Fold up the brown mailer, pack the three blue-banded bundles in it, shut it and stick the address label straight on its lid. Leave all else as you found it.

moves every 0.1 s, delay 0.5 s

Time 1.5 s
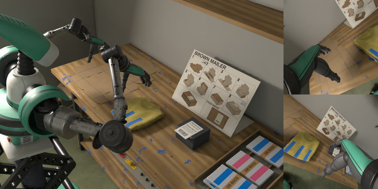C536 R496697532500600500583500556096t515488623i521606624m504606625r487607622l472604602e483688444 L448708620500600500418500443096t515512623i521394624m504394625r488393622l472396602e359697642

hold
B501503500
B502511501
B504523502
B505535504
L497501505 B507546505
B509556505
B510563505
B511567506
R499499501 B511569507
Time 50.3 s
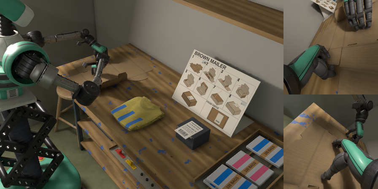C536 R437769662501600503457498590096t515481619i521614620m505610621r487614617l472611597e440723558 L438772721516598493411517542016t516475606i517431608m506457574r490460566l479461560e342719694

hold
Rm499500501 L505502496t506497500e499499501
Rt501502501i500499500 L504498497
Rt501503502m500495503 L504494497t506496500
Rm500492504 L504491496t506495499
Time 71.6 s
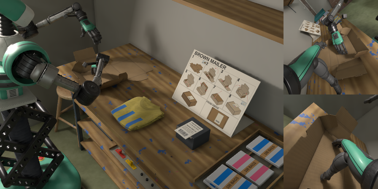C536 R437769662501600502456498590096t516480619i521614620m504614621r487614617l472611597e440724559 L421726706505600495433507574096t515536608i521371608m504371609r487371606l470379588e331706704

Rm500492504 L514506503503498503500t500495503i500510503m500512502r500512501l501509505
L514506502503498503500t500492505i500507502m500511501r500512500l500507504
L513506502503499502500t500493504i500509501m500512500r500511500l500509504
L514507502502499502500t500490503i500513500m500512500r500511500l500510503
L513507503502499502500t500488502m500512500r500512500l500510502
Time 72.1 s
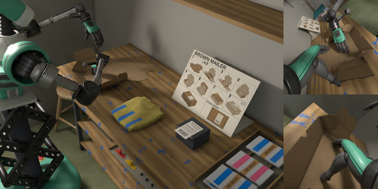C536 R437769662501600502456498590096t516480619i521614620m504614621r487614617l472611597e440723559 L426729706501600499431502572096t515521618i521391622m504390624r488392621l472394601e337704703

L514506503502498502500t500487501i500510500m500512500r500512500l500511501
L513506503503498502500t500490500i500511500m500512500r500512500l500512500
L513507502503499503500t500492499i500512500m500511500r500505500l500511500
L512508502502499502500t500490500i500511500m500505500r500505500l500504500
L511510501502499502500t500489500i500505500m500504500l500502500
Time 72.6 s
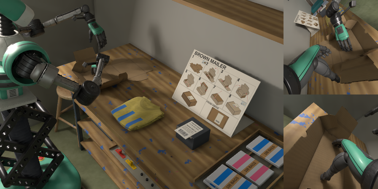C536 R437769662501600502456498590096t516480619i521614620m504614621r487614617l472611597e440723559 L432731707497600503429496571087t515511623i521408626m504410625r488411622l472409608e343703701

L508512501502499502500t500488500i500503500
L507512501501499502500t500488500
L507513501501499501500t500494499i500505499m500502499
L507514501501499501500t500499500i500501500m500500499
L506514501502498502500t500499500
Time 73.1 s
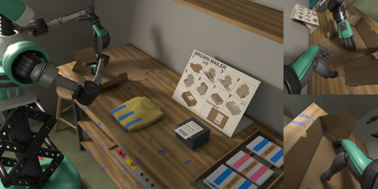C536 R437769662501600502456498590096t516480619i521614620m504614621r487614617l472611597e440723559 L438734707493600507428490569052t515494624i521426626m504427626r488425622l472425609e350700698

L506513501t501488498i500504499m500502500
L507513501501499502500t500497500i500499500m500500501
L506514501501499501500
L504516500
L502518501
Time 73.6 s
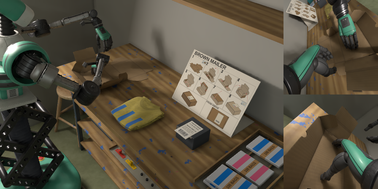C536 R437769662501600502456498590096t516480619i521614620m504614621r487614617l472611597e440723559 L441739707490599510427486567035t515480624i521431625m504430625r488428622l472426609e354701696

Rm499492503 L502519502
L502518501t500496500i500504500m500504500r500504500l500504500
L502515500i500505500m500505500r500505500l500505500
L502512500t500495500i500505500m500506500r500506500l500505500
Rm500492504 L502510500t500496500i500505500m500506500r500506500l500505500
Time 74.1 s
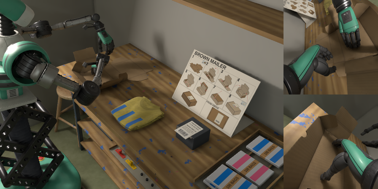C536 R437769662501600502456498590096t516480619i521614620m504614621r487614617l472611597e440723559 L443746707488599511426483565032t515477624i521429625m504429625r488428622l472426609e356702694

L502509500t500496500i500505500m500506500r500506500l500505500
L502506500t500496500i500505500m500506500r500506500l500505500
Rm500492505 L502503500t500496500i500505500m500506500r500506500l501506500
L502501500t500496500i500505500m500506500r500506500l501506500
L502501500t500496500i500505500m500506500r500506500l500506500
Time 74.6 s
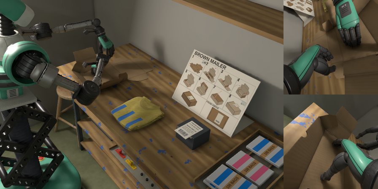C536 R437769662501600502456499590096t516480619i521614620m504614620r487614617l472611597e440723559 L444753707488599512426483565024t515473624i521434625m504434626r488433622l472431609e356705692

Lt500496500i500506500m500506500r500506500l500505500
L502502501t500495500i500506500r500505500l500505500
Lt499495500i500505500l500504500
Rt501501500 L500501500501502500500t499495500l500503500
L493498496504506497500t500495500
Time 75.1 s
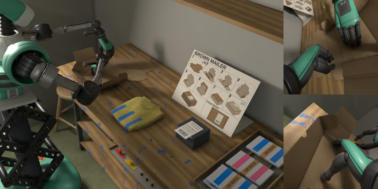C536 R437769662501600502456498590096t516480619i521614620m504614621r487614617l472611597e440723559 L444755706488599512426483565010t515467624i521441626m504444626r488442622l473439609e357706692

L485497491506511494500t501493498i500505498m500502499
L480499489507514492500t502485494i500509496m500504497e463512518
Rm499491504 L480501489507514491500t502485494
Rt500500501 L481505489506512492500t501488496i499508497m500503499
L482508489505510492500t500498499i499503499m500500501
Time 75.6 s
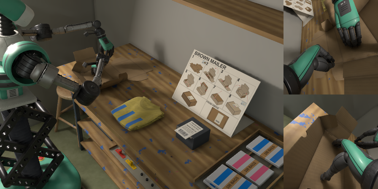C536 R437769662501600503456498590096t516480619i521614620m504614621r487614617l472611597e440723559 L444755705488599512426483565000t515461625i521448626m504449626r488449622l472446609e357706692

Rt501500500 L483511490505508493500t500499499i499503499
L483513491505507493500t500499499i500503499m500500499
L485515491504506493500
R501512496t499505503i500496503m500492504r500497502l500491506 L487516493503505494500
R502497495t499510505i500490505m500489504r500491504l501487508 L492517496503503496500
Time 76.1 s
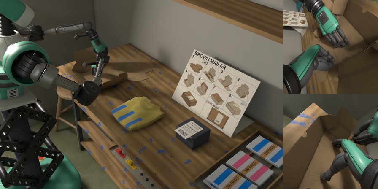C536 R437769662501600503456498590096t516480618i521614620m504614621r487614617l472611597e440724559 L436754700505597525439483577000t515457624i522449626m504451625r488449622l472447609e340711699

R503480493t499512505i500486505m501486504r500488504l501487507 L496516498502501497500
R504464492t500511504i500486503m501485503r500489502 L498510499t501497499
R504453491497499499500t500508502m500490501r500490501 L499503499
R504450488497498499500t500506501i500491500m500489500r500488500l500499501 Li499503499
R504450487t500504500i500488500m500488500r500488500l500495503
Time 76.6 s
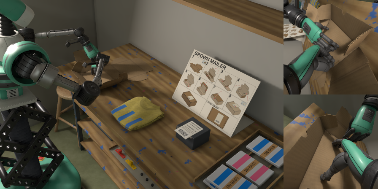C536 R437769662501600502456498590096t516480619i521613620m503614621r487613618l472609599e440724558 L428760695520592532446483583000t514459624i522449626m504450625r488449622l472447609e326716701

R505451487498498499500t500506500i500488500m500488500r500489500l500489503
R505457483498498500500t500510500i500488500m500488500r500488500l500491502
R503475471498496500500t500511500i500488500m500488500r500488500l500491501
R501494464498496500500t500510500i500489500m500488500r500488500l500489500e504494469
R500503474t500510500i500495500m500495500r500495500l500489500
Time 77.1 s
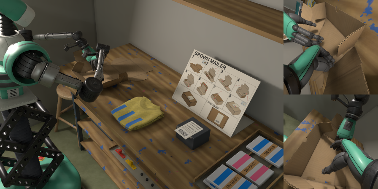C536 R438752658503600496455505589084t515496625i521595625m504595625r487595622l472597606e445717558 L427764695523591534447483583000t515459624i522449626m504450625r488449622l472447609e323718701

R500502490t500510500i500496500m500495500r500496500l500496500
Rt500510500r500498500l500497500
Rt500509499i500493499m500496499
Rt500501500i500499500m500499500l500499500
Rt500502500i500502500m500501500l500499500
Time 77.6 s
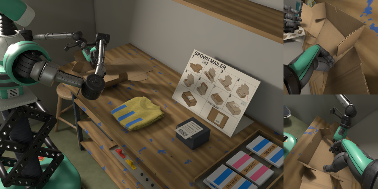C536 R440736646504600494451507587052t515508625i521575626m504576625r487576622l472581609e448711550 L427764695523591534447483583000t515459624i521449626m504450624r488449622l472447609e323718700

Ri500503500m500501500
L499499498
L498498498
hold
hold
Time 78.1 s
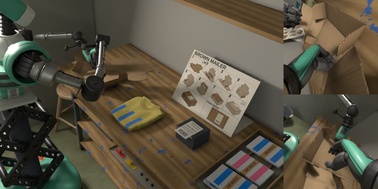C536 R440736644504600493451508587032t515521624i521568625m504570625r487572622l472574609e448710548 L427764695523591534447483583000t515459624i521449626m504450624r488449622l472447609e323718701

L500500499
hold
R500501497
R500504482500498499500
R500507465499496499500
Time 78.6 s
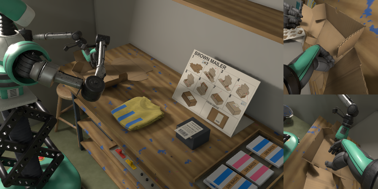C536 R440736643504600493451508587034t515522625i521571625m504571625r487572622l472574609e448710548 L427764694523591534447483583000t515459624i521449626m504450624r488449622l472447609e323717701

R500505469
R500502485
hold
hold
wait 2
R498499511501501500500t500498499i500503500m500502500r500502500l500503500 L499483500497499501500
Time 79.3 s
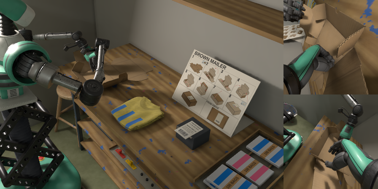C536 R440738634505600493448509585034t515522625i521571625m504571625r487572622l472573609e448710539 L427764694523591534447483583000t515459624i521449626m504450624r488449622l472447609e323717701

R497499523501502501500t500492499i500508500m500508500r500508500l500508500 L499467501493498503500t500503500i500497500m500495501r499495500l499495501
R496500531501503501500t500487500i500513500m500513500r500513500l500513500 L499457503491496503500t500514501i501485501m500487501r500489500l499485501
R496500531501503501500t500483500i500516500m500517500r500515500l500515499 L499460506491494504500t500521501i501478500m500478501r500478500l500481500
R496499530501503500500t500482500i500517500m500517500r500517500l500515497 L503463516489489503500t500519501i500481500m500483500r501483500l501485499
R496499529501503500500t500482500i500517500m500517500r500518500l500513495 L508466527486484503500i499488499m500487500l501491499
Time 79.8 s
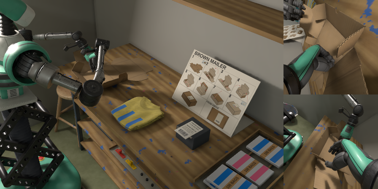C536 R440738633505600492448509585034t515522625i521571625m504571625r487572622l472573609e448710539 L427764694523591534447483583000t515459624i521449626m504450624r488449622l472447609e323717701

R497501528502503500500t500483498m500517500r500518499l500512494 L510469534484481503500r500494500l501493499
R497506526502503501500t500484495i500516495m500517497r500517496l501511494 L512472535485481502500
R498515518t500488495i500513495m500513496r500512496 L517490536486482500500l500497500
R499523510501501500500 L522509537488484498500
R501529504l499504497 L525522538489485496500
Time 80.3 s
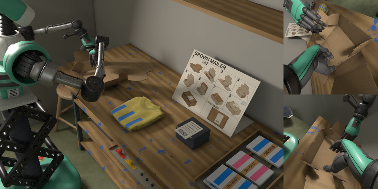C536 R438738647503600493451507587071t515504624i521590625m504590625r487590622l472592608e448712551 L426746696516596522440492579032t515477625i522429626m504430626r488430622l472429610e326712703

R500530503r500501499l499504497 L525521535490487496500
R500530504501501500500 L517514523493491497500
R500530504
R500530504l499504497
R499529503 L499501500
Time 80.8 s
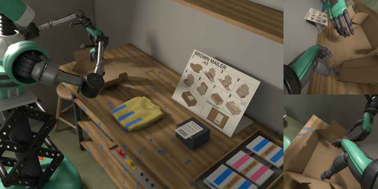C536 R437743658502600495455505589096t515481620i521612621m504613622r487613618l473607601e446714559 L433738713511599500418509557042t515482625i521424625m504425626r488424622l472422609e334709702

R499526502
R500523501 L500501500
R500522500500501500500
R500520500e497503499
R500517498
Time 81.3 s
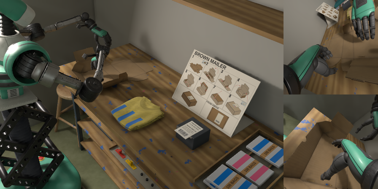C536 R438759660502600496455504589096t515480619i521613620m504614621r487614617l472608599e443720559 L440743722515598491412518545042t515482625i521424625m504425626r488424622l472422609e342709700

R500515498
hold
Rm499500503
Rt500501500i500499500
Rm498501503
